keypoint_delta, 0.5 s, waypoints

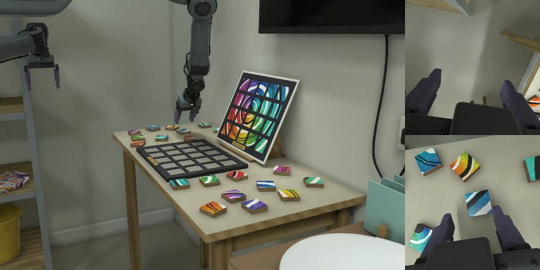R -84 372 1632, -26 84 48, 88 1 47, 62. L -634 207 1515, 0 100 0, 91 0 42, 94. Base. Camera 1246, 0 26 96, 100 1 0

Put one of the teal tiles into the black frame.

R508510503501500502501499502 L500500500 B500499500
